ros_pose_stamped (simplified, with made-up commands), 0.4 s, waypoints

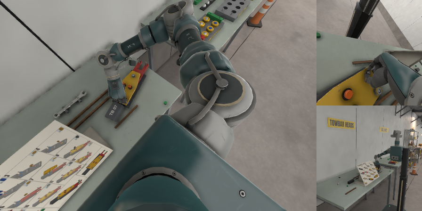R 401 -125 61, -1 0 -100, -78 63 1, 4, tips 16 34 122, 16 61 123, 6 44 72, -10 40 64, -21 40 57. Base. Head -49 69. Camera 90 -47 639, 23 -27 -93, -76 -65 0
pose: {position: {x: 0.4014, y: -0.1251, z: 0.0611}, orientation: {x: 0.431, y: -0.902, z: -0.001, w: 0.003}}
gripper: {position: 0.0036}
thumb: {thumb_x: 0.0157, thumb_y: 0.0338, thumb_z: 0.1219}
index: {index_x: 0.0163, index_y: 0.0611, index_z: 0.1226}
middle: {middle_x: 0.0062, middle_y: 0.0436, middle_z: 0.0716}
ring: {ring_x: -0.0095, ring_y: 0.0403, ring_z: 0.0636}
little: {little_x: -0.0215, little_y: 0.0397, little_z: 0.0575}
base: {forward: 0.0000, left: 0.0000, turn_left: 0.000}
head: {pan: -0.859, tilt: 1.200}

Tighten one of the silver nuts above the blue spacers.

pose: {position: {x: 0.4007, y: -0.1247, z: 0.0617}, orientation: {x: 0.431, y: -0.902, z: -0.002, w: 0.003}}
gripper: {position: 0.0000}
thumb: {thumb_x: 0.0155, thumb_y: 0.0479, thumb_z: 0.1179}
index: {index_x: 0.0180, index_y: 0.0491, index_z: 0.1191}
middle: {middle_x: 0.0063, middle_y: 0.0436, middle_z: 0.0676}
ring: {ring_x: -0.0095, ring_y: 0.0403, ring_z: 0.0599}
little: {little_x: -0.0208, little_y: 0.0396, little_z: 0.0539}
base: {forward: 0.0000, left: -0.0001, turn_left: 0.000}
head: {pan: -0.847, tilt: 1.200}
